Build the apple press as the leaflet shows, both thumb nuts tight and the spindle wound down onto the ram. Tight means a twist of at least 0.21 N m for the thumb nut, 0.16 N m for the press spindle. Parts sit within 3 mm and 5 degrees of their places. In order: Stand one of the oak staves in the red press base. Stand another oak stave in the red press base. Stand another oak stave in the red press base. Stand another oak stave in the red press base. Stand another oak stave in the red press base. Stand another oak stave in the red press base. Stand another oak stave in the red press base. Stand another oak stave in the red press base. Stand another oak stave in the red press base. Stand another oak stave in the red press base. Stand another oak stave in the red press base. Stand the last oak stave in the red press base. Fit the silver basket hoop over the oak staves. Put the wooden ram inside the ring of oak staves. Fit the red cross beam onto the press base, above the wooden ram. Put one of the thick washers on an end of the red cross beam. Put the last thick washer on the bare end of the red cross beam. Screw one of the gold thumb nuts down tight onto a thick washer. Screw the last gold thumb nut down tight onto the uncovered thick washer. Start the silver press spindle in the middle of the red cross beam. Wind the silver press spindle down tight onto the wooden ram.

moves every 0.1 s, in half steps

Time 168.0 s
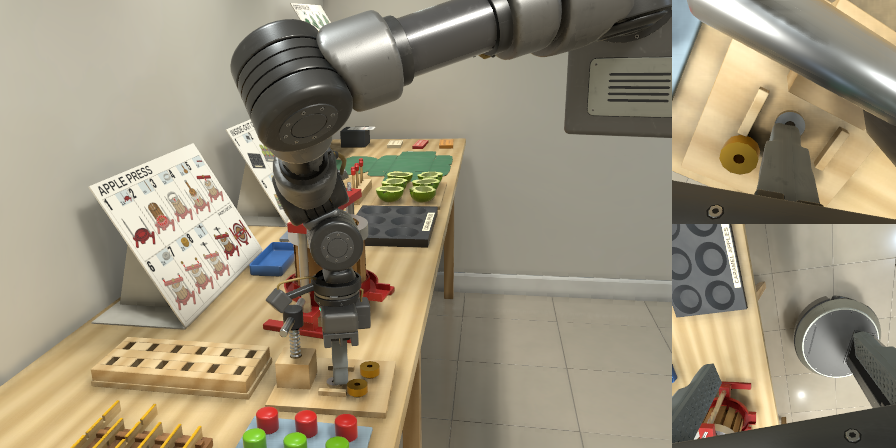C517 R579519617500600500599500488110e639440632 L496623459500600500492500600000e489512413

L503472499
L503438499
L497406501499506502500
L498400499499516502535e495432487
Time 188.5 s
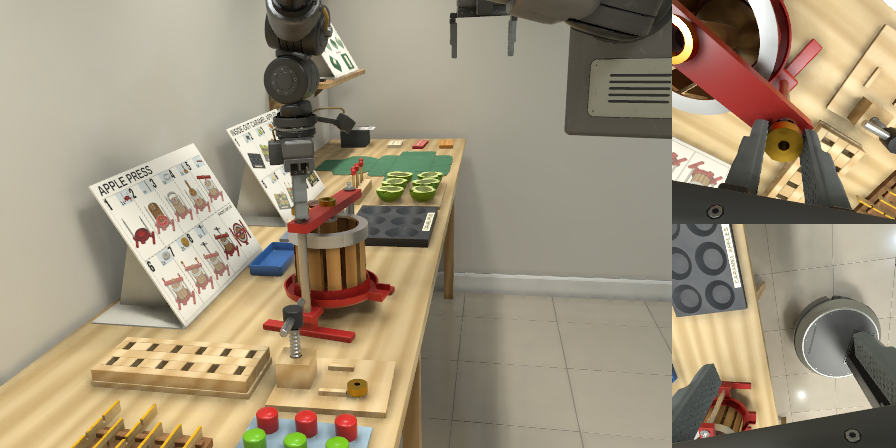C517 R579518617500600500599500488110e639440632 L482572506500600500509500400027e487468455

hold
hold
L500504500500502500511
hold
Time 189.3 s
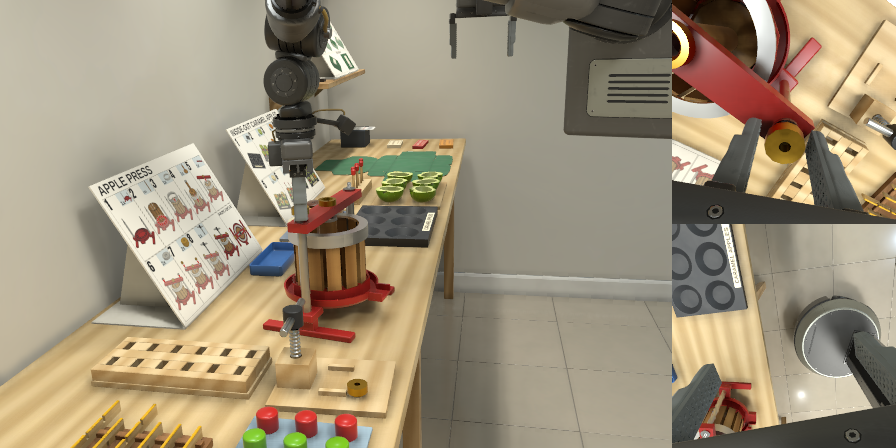C517 R579519617500600500599500488110e639440632 L482573506500600500508500400038e486468455

L501498498500414500500
L500500500500392500500
L500500500500388500500
L500500500500388500500
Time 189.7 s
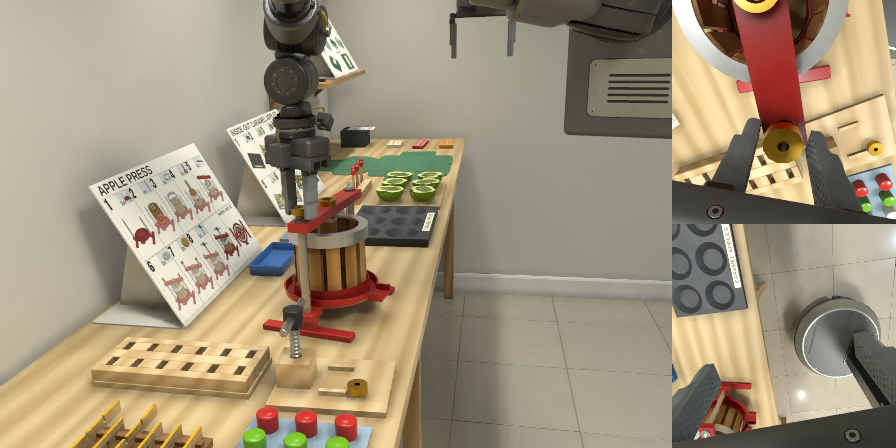C517 R579519617500600500599500488110e639440632 L482572506500600500569500428038e485472453

L500500500500388500500
L500500500500386500500
L500500500500388500500
L501500498500388500500e497514492
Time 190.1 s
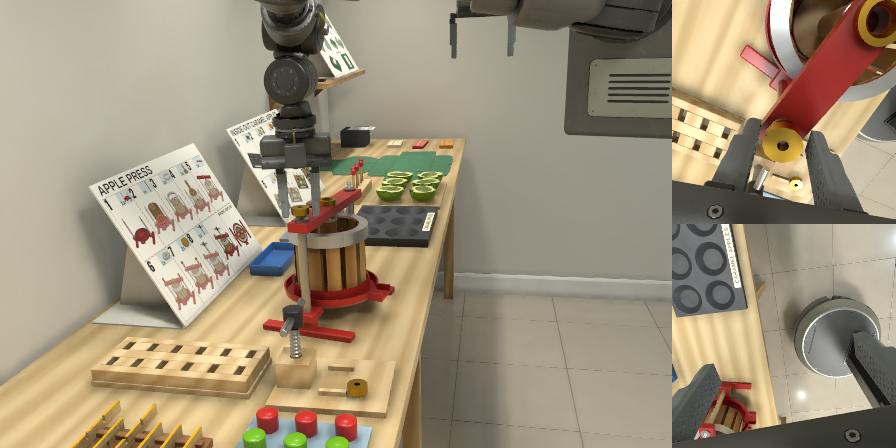C517 R579519617500600500599500488110e639440632 L482572506500600500599500510038e484477451

L500500500499388502500
L500500500499388502500
L500500500500388500500e498510495
L500500500500388500500e500496500
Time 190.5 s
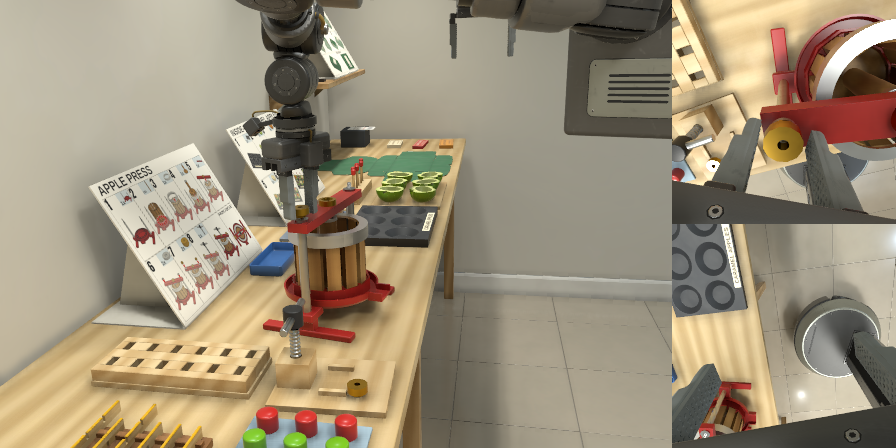C517 R579519617500600500599500488110e639440632 L482572506500600500561500579038e484480450

L500500500500390500500
L500498500500388500500e500502500
L501500498500388500500e501496503
L500500500500388500500
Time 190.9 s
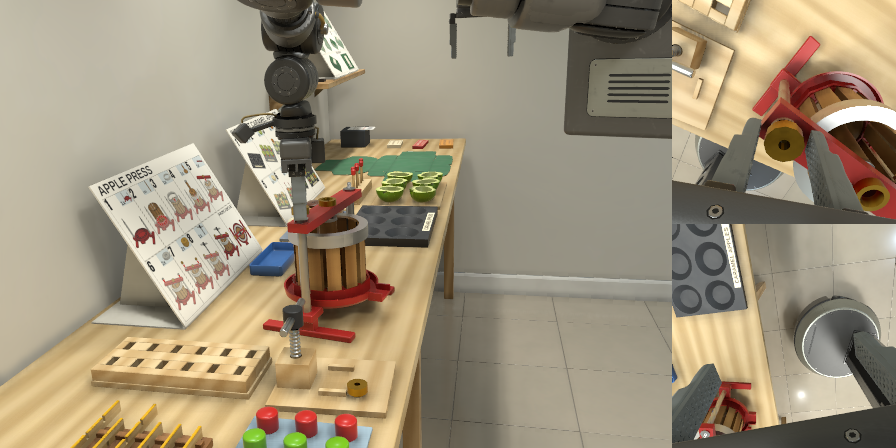C517 R579518617500600500599500488110e639440632 L482572506500600500486500599038e484479450

L502500501500388500500e499502497
L501500498500388500500e502494505
L500498500500386500500
L500498500500386500500e500502500
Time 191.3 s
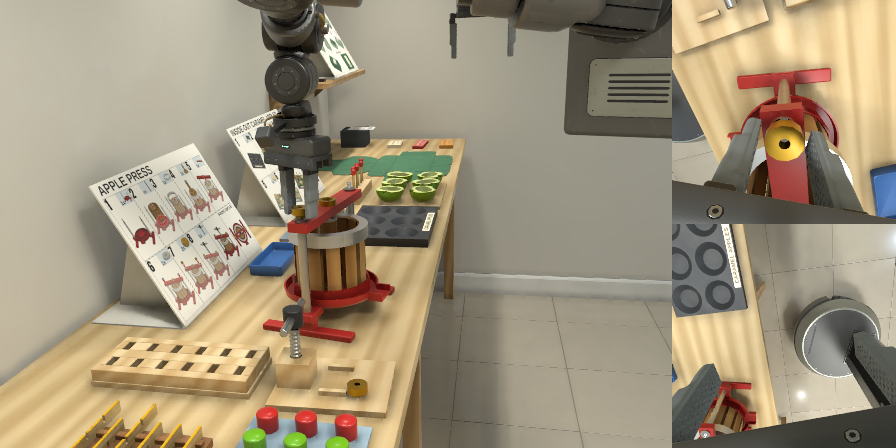C517 R579519617500600500599500488110e639440632 L482572506500600500419500558038e484479450

L500500500500388500500e501494503
L500500500500388500500
L500500500500386500500e499502497
L501500498500388500500e501496503
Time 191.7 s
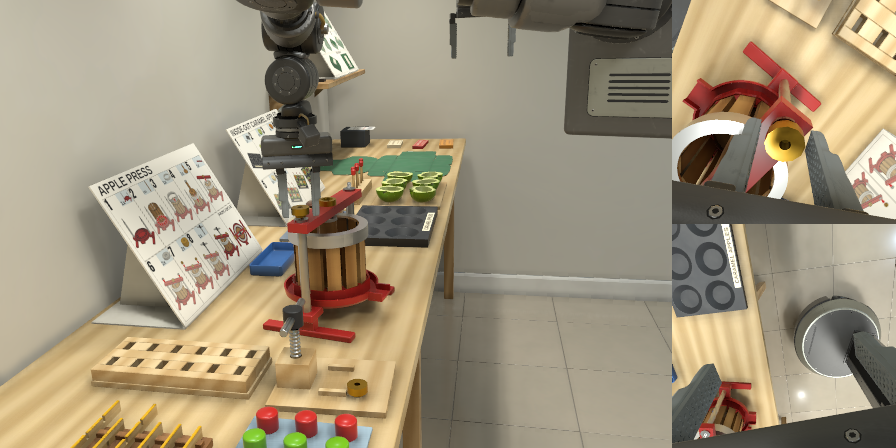C517 R579519617500600500599500488110e639440632 L482572506500600500402500482038e484479450

L500498500500396500462
L500498500500432500500
L500500500
hold
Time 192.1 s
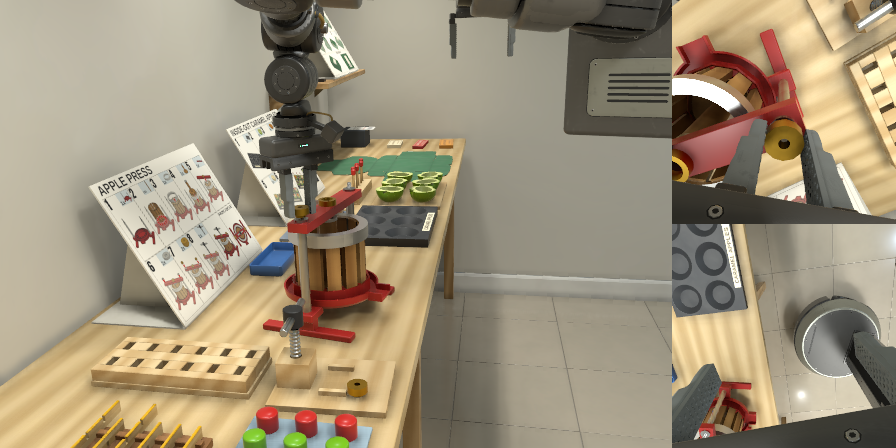C517 R579519617500600500599500488110e639440632 L482572506500600500417500445029e484480450

L503500499500508500500
L503500499500544500500e502486501
L503500499501586498500
L503500499500610500500
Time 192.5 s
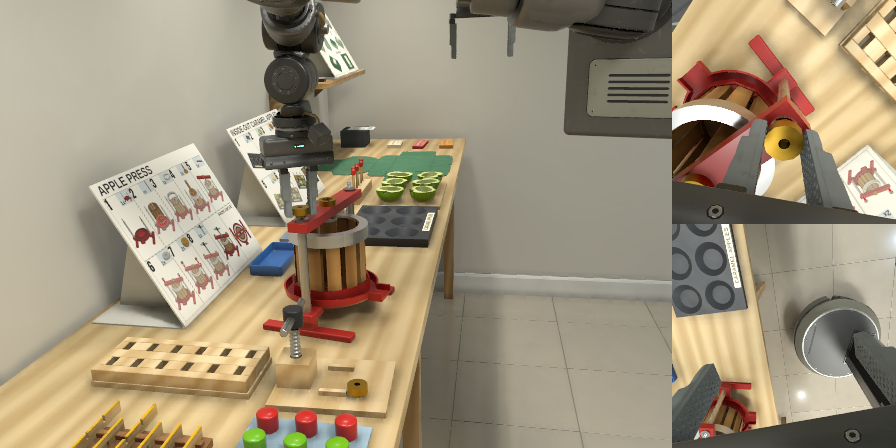C517 R579519617500600500599500488110e639440632 L482572506500600500402500482029e484478450

L503500499500614500500e504480506
L503500499500614500500
L501500498500614500500
L500500500498614499500e505480513
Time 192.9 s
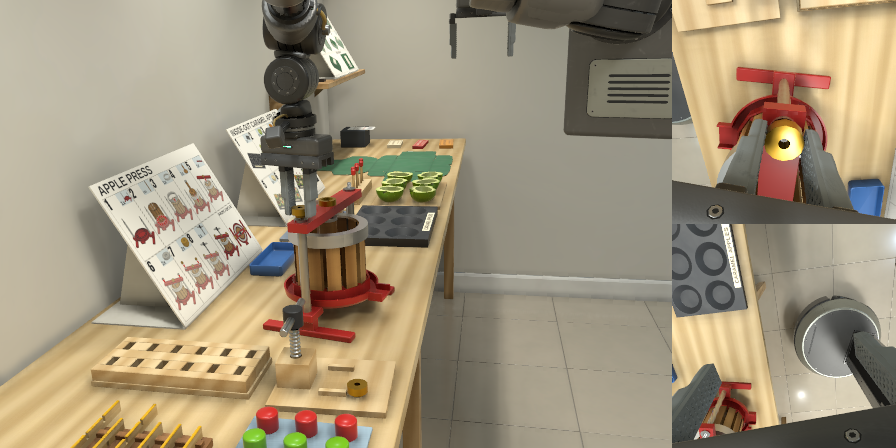C517 R579519617500600500599500488110e639440632 L482572506500600500420500560029e485474451

L500500500500614500500
L500500500500614500500
L500500500500612500500
L500500500500614500500
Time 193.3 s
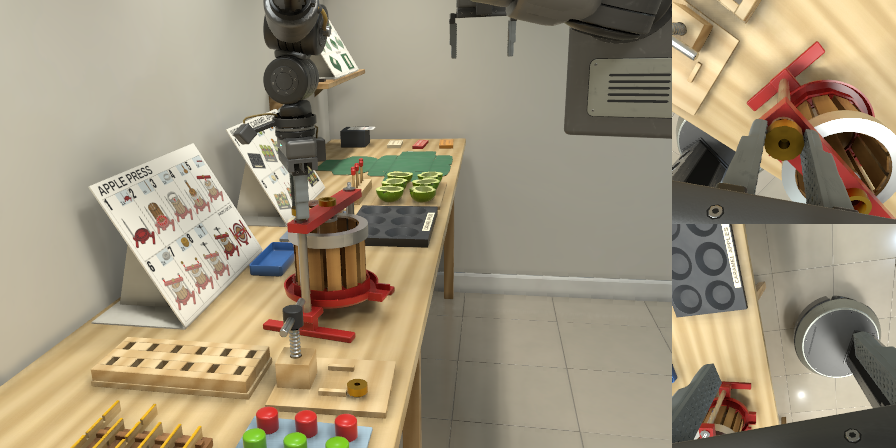C517 R579519617500600500599500488110e639440632 L482572506500600500478500598029e486470453

L500500500500614500500e502494505
L500500500500614500500
L500500500500614500500e499504497
L500500500500614500500
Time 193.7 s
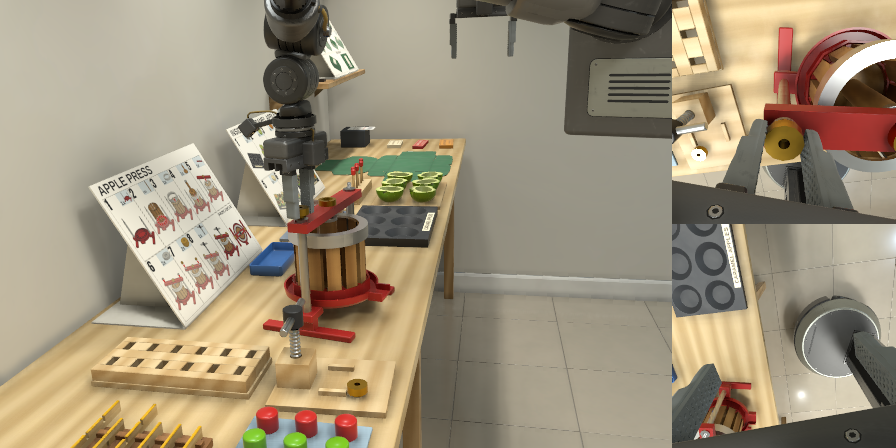C517 R579519617500600500599500488110e639440632 L482572506500600500564500577029e486469454

L500500500500614500500e499506502
L502500501500614500500
L502500501500614500500
L502500501500614500500e499502497
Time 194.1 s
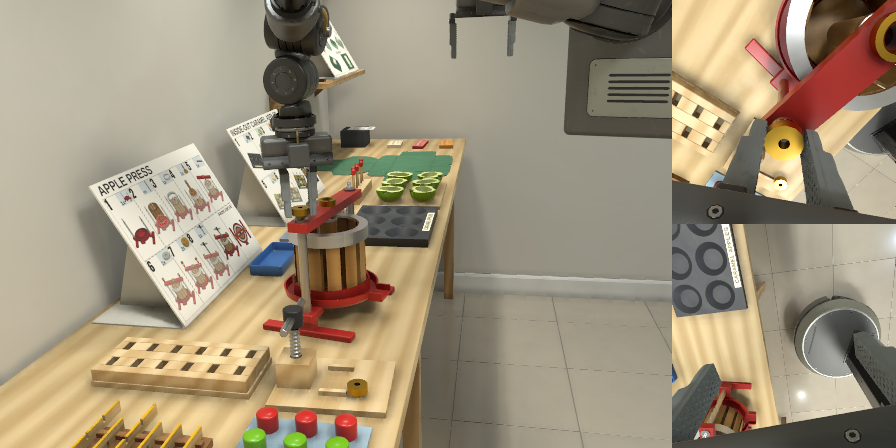C517 R579518617500600500599500488110e639440632 L482572506500600500599500516029e486469454

L502500501500614500500
L502500501500614500500e498508499
L502500501500616500500
L502500501500614500500
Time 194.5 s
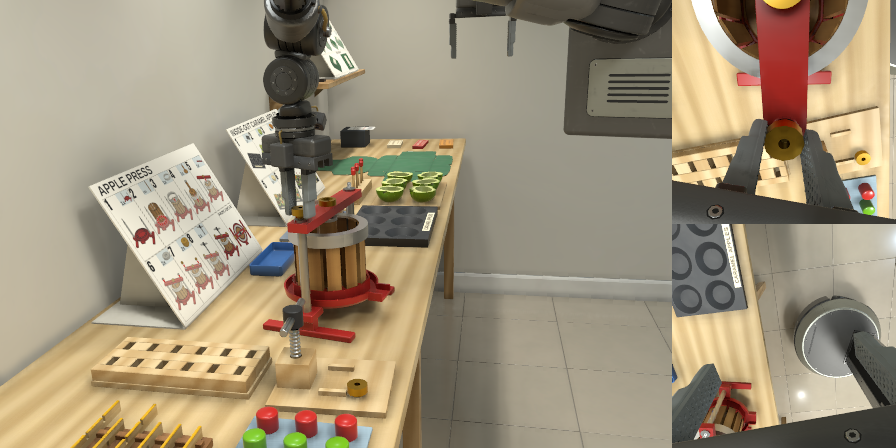C517 R579519617500600500599500488110e639440632 L482572506500600500572500431029e486470454

L502500501500614500500
L502500501500612500500
L502500501500606500500
L502500501500568500500
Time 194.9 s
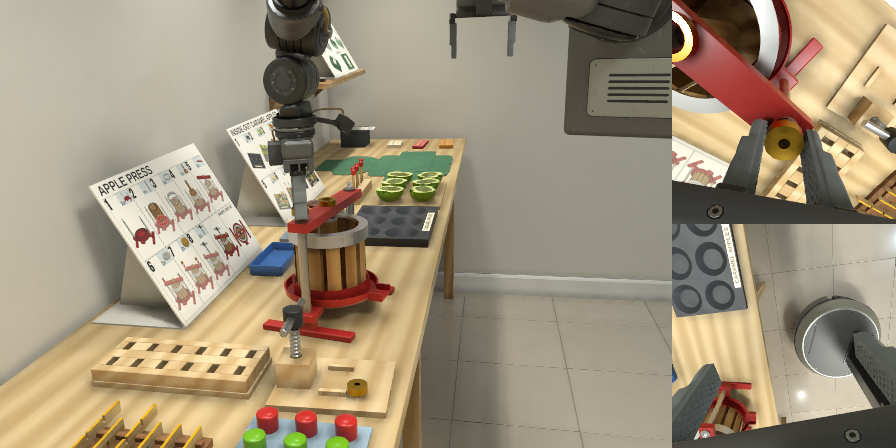C517 R579519617500600500599500488110e639440632 L482572506500600500505500400029e487466456

L502500501500528500500
hold
hold
L502500501500500500510
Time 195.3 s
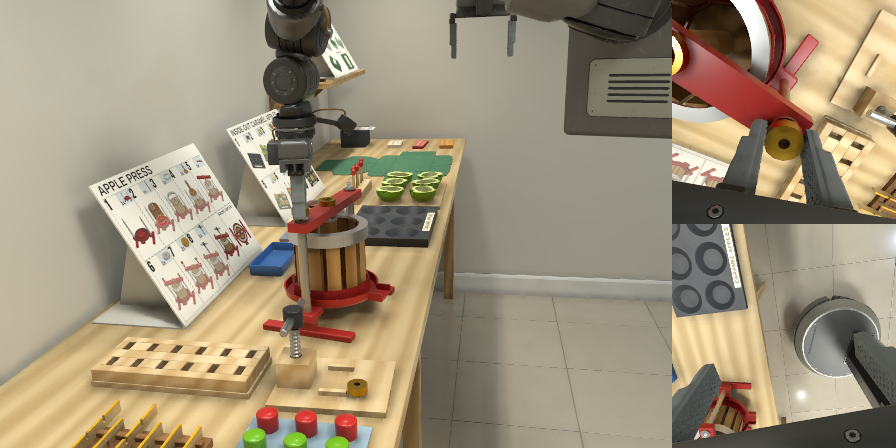C517 R579519617500600500599500488110e639440632 L482572506500600500500500400029e487466456

L502500501500500500509
hold
hold
L501500498500492500500
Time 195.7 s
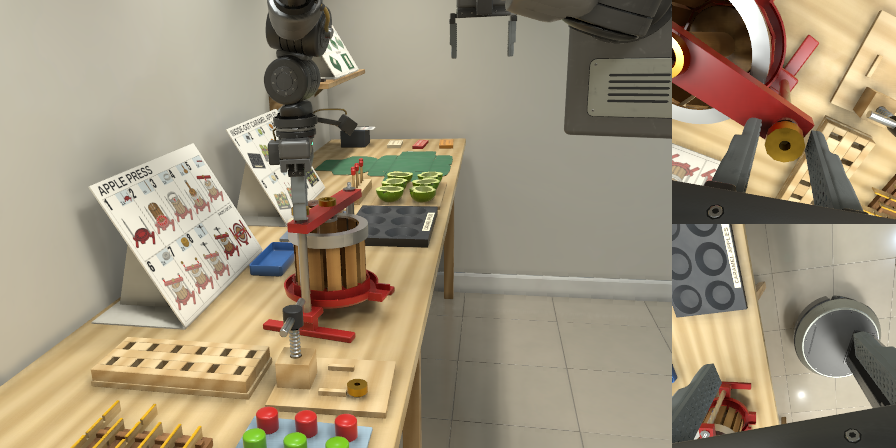C517 R579519617500600500599500488110e639440632 L482572506500600500500500400038e487466456

L501500498500454500500
L500500500500412500500
L498500499500390500500
L500500500500386500500
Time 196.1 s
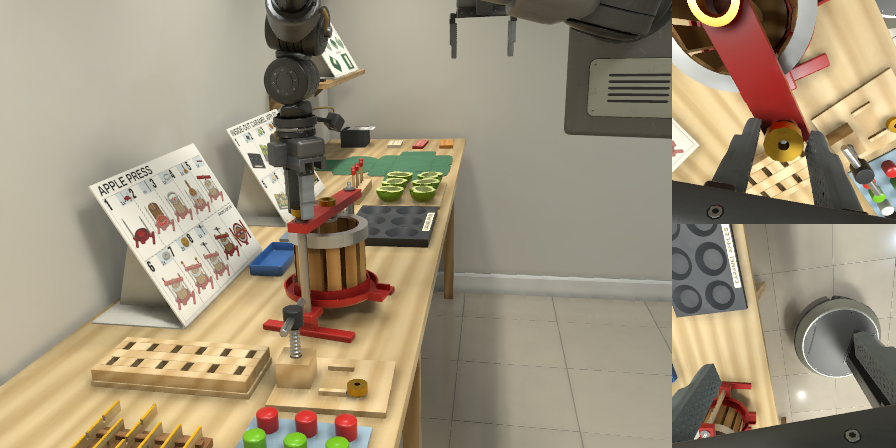C517 R579519617500600500599500488110e639440632 L482572506500600500549500413038e486469455

L500500500500384500500
L500500500502384501500
L500500500502384501500e496514490
L501500498500386500500
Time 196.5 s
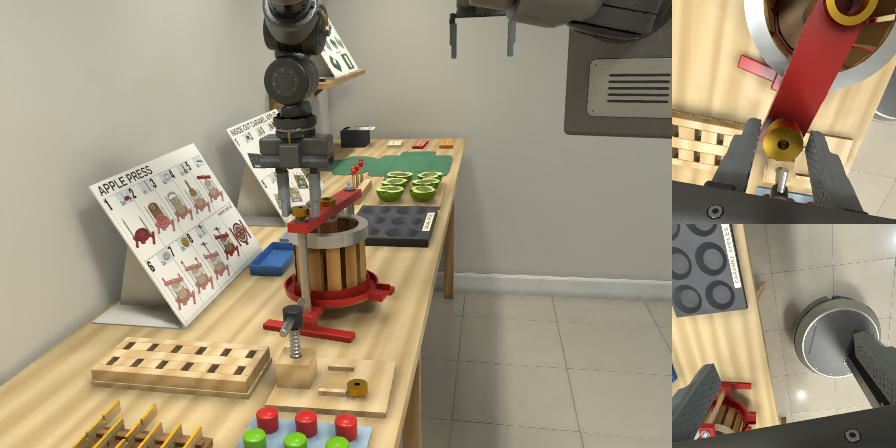C517 R579519617500600500599500488110e639440632 L482572506500600500599500487038e485473452

L500500500500386500500
L500500500500386500500
L500500500500384500500
L500500500500384500500
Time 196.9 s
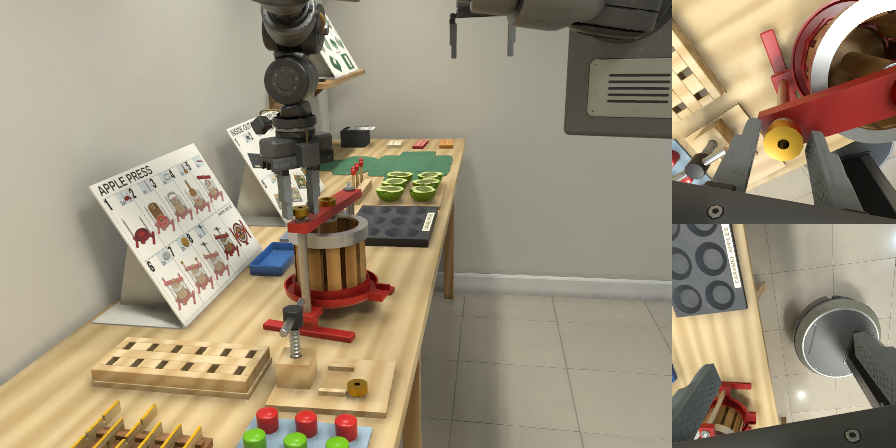C517 R579519617500600500599500488110e639440632 L482572506500600500577500564038e484477450

L500500500500386500500e498514499
L500500500500386500500
L500500500500386500500e501496503
L501500498500386500500
